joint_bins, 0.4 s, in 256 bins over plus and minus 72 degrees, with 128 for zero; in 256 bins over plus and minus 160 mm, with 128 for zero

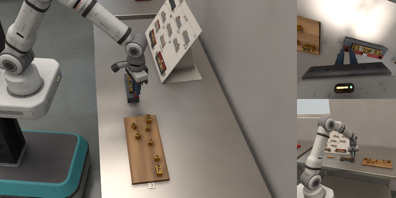R joints 9 25 102 0 53 -40, 577 -82 57, 0 0 -100, -52 85 0, 16. Torso joints 406. Base. Camera 663 -1051 955, -3 72 -70, 100 6 3

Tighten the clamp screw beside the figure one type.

128 128 128 128 128 46 37 128 128 128 128
